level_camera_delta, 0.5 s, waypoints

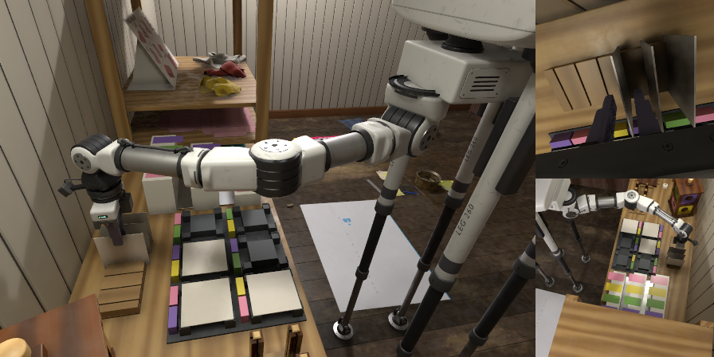R -333 543 555, -1 100 1, -20 -1 98, 24. Base. Camera 659, 2 55 83, 100 -4 0

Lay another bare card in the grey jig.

R500507501500500500476 B500500500
